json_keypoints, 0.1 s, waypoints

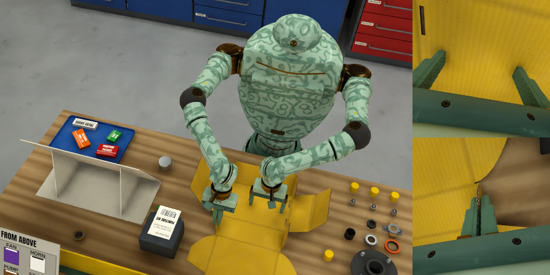R 679 -139 51, 25 -1 -97, -4 -100 -1, 2. L 552 13 15, 0 0 -100, -4 -100 0, 100. Base. Camera 1459 7 1359, -65 -16 -75, -25 97 1
{"right": {"points": [648.9, -138.8, 166.8, 679.2, -128.3, 50.6, 678.2, -150.7, 50.5]}, "left": {"points": [551.6, 13.3, 134.8, 549.3, -46.9, 14.9, 554.7, 73.1, 14.7]}, "base": [0.0, 0.0, 0.000]}

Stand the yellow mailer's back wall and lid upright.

{"right": {"points": [652.3, -140.3, 165.6, 681.7, -131.7, 49.2, 680.6, -152.1, 49.2]}, "left": {"points": [551.6, 16.3, 120.3, 547.3, -44.5, 0.7, 553.6, 75.6, -0.1]}, "base": [0.1, -0.1, 0.000]}
